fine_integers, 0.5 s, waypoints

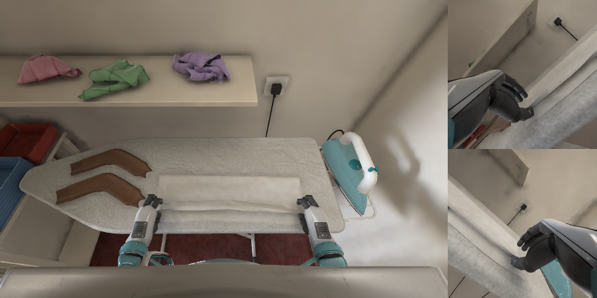R 305 -243 907, 60 -1 -80, 80 -1 60, 26, tips 15 26 124, 21 68 125, 5 67 125. L 308 206 906, 61 0 -79, -79 1 -61, 26, tips 15 -26 125, 21 -67 125, 4 -68 125. Base. Head 0 54. Camera 97 0 1527, 58 0 -81, 0 -100 0
30475,-24342,90680,18626,18344,6157,2626,1517,2636,12414,2128,6798,12481,456,6727,12514,30808,20616,90627,-18361,18493,-6234,2594,1505,-2639,12464,2108,-6695,12516,411,-6772,12543,0,0,0,-10,9497

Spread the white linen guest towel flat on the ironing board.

31048,-24276,92201,19222,19086,5280,2648,1485,2534,12461,2127,6821,12479,445,6720,12476,31335,20665,92042,-19095,19245,-5242,2594,1494,-2663,12467,2137,-6629,12463,408,-6764,12546,-40,-18,3,-4,9495
